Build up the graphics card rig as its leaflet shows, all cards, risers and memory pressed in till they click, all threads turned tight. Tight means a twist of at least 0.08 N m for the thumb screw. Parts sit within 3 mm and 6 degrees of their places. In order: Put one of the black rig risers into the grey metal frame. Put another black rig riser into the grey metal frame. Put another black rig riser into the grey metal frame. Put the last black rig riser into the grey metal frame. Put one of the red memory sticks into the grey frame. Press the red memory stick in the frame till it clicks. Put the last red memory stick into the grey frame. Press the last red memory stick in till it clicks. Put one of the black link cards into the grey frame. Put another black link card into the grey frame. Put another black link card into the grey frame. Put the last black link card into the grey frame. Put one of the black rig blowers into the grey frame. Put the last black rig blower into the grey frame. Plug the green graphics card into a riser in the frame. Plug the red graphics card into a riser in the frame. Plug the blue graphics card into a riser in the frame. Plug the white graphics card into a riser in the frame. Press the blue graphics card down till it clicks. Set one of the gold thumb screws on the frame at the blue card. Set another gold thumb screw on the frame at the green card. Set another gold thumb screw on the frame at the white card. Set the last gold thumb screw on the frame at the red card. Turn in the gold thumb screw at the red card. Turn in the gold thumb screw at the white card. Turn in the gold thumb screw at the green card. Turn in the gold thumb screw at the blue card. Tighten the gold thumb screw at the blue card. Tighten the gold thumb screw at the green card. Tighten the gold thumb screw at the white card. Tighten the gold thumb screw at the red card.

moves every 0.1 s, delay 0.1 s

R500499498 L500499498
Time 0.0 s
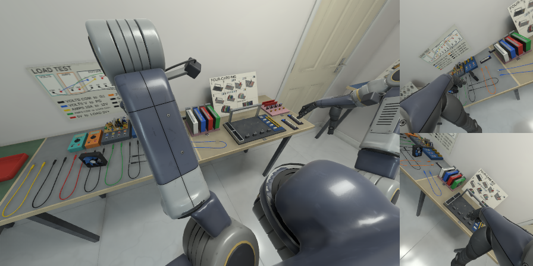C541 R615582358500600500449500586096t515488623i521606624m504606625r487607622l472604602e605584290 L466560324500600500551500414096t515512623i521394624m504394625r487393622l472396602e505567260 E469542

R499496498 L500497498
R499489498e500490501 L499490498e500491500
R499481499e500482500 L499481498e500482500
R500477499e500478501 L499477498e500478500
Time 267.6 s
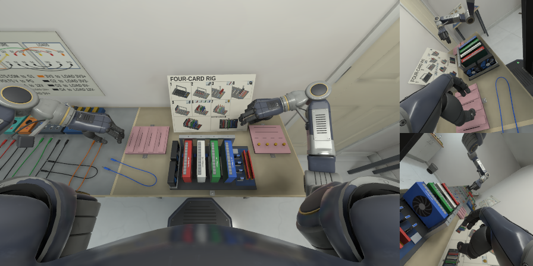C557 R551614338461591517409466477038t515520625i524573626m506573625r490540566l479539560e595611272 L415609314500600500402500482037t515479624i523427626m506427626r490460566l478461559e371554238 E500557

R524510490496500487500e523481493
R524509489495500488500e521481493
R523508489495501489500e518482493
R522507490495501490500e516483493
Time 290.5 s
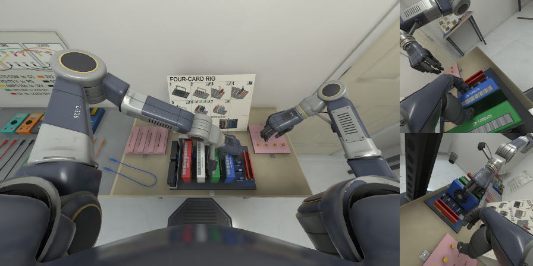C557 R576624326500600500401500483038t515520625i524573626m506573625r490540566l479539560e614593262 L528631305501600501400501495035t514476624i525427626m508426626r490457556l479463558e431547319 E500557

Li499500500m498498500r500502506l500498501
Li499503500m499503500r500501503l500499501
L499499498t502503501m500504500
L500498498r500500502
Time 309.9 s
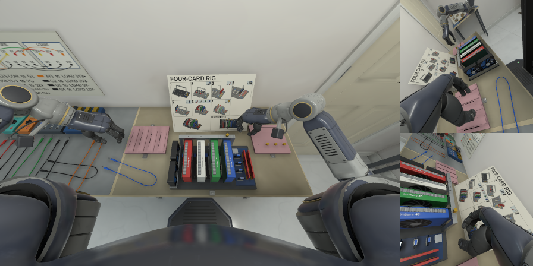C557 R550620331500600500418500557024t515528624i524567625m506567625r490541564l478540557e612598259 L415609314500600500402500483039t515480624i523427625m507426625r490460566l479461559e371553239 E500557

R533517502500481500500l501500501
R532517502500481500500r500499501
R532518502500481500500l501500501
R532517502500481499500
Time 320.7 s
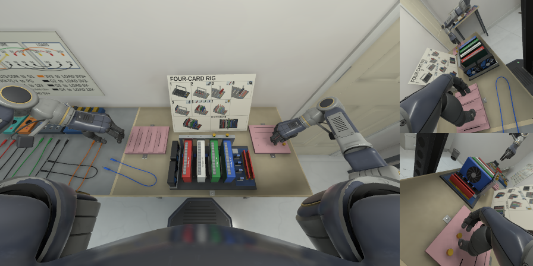C557 R598648334500600500402500483025t515527625i524566626m506566625r490541566l478539559e615590268 L415609314500600500402500483039t515480624i523427625m507426625r490460566l479461559e371553238 E500557

R500500499
R500505499
R501511499e499500503
R501513499
R500511499
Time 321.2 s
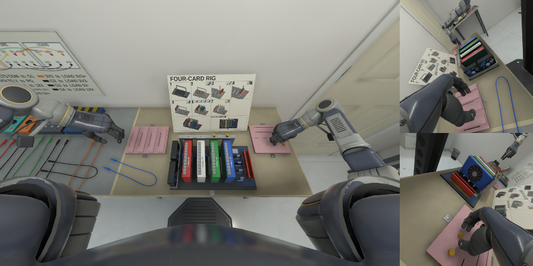C557 R599650334500600500402500483025t515527625i524566626m506566625r490541566l478539559e614590268 L415609314500600500402500483039t515480624i523427625m507426625r490460566l479461559e371553238 E500557

R499507499
R500502499
hold
hold
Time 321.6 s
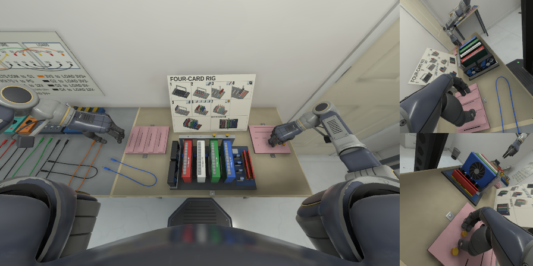C557 R599654334500600500402500483025t515527625i524566626m506566625r490541566l478539559e614591268 L415609314500600500402500483039t515480624i523427625m507426625r490460566l479461559e371553238 E500557

R500499499499500500500t500506500i500494500m500495500
hold
Rt500506500i500494500m500495500
Rt500506500i500494500m500495500
Rt500505500i500494500m500495500
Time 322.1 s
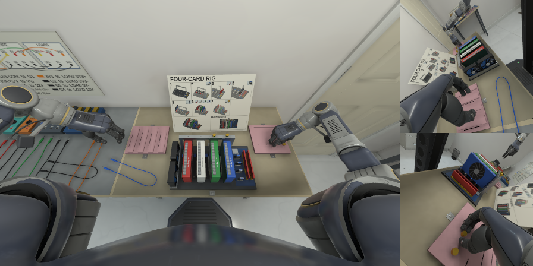C557 R599654333500600499402500483014t515532625i524561626m506561625r490541566l478539559e614591268 L415609314500600500402500483039t515480624i523427625m507426625r490460566l479461559e371553238 E500557

Rt500505500i500494500m500495500
Rt500502499i499498499m500499499
Rt500507498i499497499m500498499r500500499
Rt501511496i498496498m499496498r500500497l501500498
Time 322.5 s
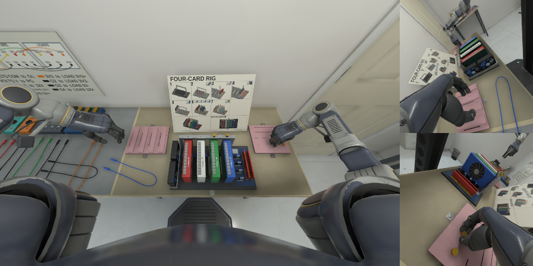C557 R599654334500600500402500483008t515535625i525556626m507558626r490541566l478539559e614591269 L415609314500600500402500483039t515480624i523427625m507426625r490460566l479461559e371553238 E500557

Rt501513496i499494498m499495498
R500498499r500500497l501500497
R500493499i499493497m500494497r500500497
R498486499l500500498
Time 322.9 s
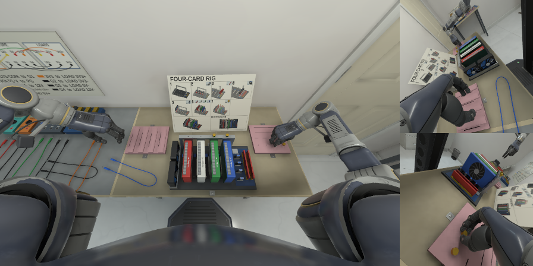C557 R599654333500600499402500483005t515537624i524556626m506558625r490541563l479539557e614591268 L415609314500600500402500483039t515480624i523427625m507426625r490460566l479461559e371553238 E500557

R492479498i498494498r500500497l500500498
R482475498
R469475498r500500497l500501498e503497496
R459476497e502498497
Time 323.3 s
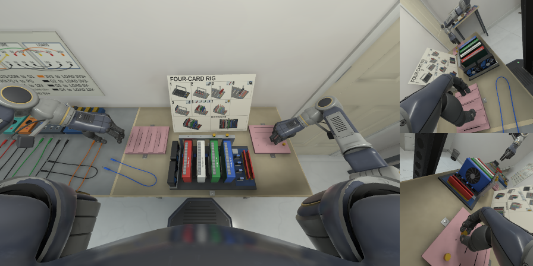C557 R595645333500600500402500483005t515537624i524556625m506558625r491540560l479540555e615590267 L415609314500600500402500483039t515480624i523427625m507426625r490460566l479461559e371553238 E500557

R454476497r499501497l500501498e499501501
R453476497e498501505
R453477497e497500509
R453476497t500511496r500501499l500501499e497498512
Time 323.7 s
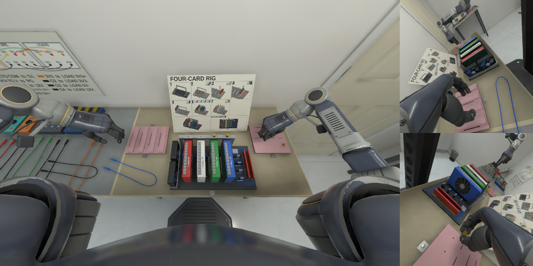C557 R575635333501600500402501483005t515537624i524556626m506558625r490541557l478541552e615589267 L415609314500600500402500483039t515480624i523427625m507426625r490460566l479461559e371553238 E500557

R453476497e496497515
R454476497e495496517
R454476497e493494521
R453477497e491493524
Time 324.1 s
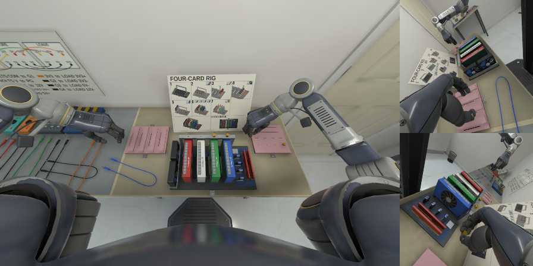C557 R554624332501600500402501483005t515537624i524556626m506558625r490542556l478542551e613588274 L415609314500600500402500483039t515480624i523427625m507426625r490460566l479461559e371553238 E500557

R451481497e489493526
R451484497e486494528
R450487496e482495529
R449490496e479494530
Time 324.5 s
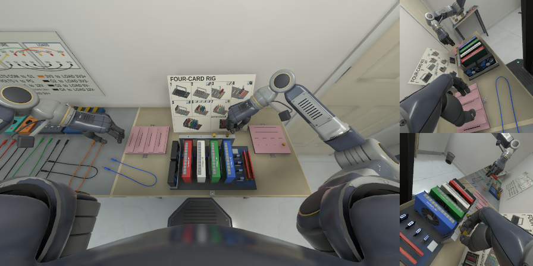C557 R533616331501600499402501483005t515537624i524556626m506558625r490542556l478542551e608585286 L415609314500600500402500483039t515480624i523427625m507426625r490460566l479461559e371553238 E500557

R449491496e476493531
R451494497e474494529
R458503498e475499522
R468513497e481505513
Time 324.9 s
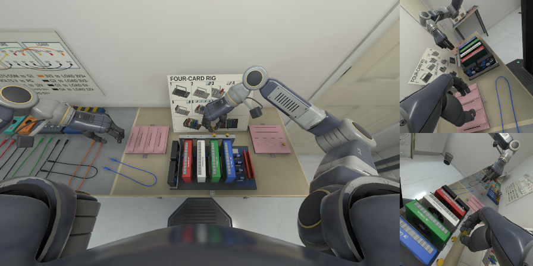C557 R510612330501600499402501483005t515537624i524556626m506558625r490542556l478542551e598581299 L415609314500600500402500483039t515480624i523427625m507426625r490460566l479461559e371553238 E500557

R482520497
R493519498
R499511499
hold
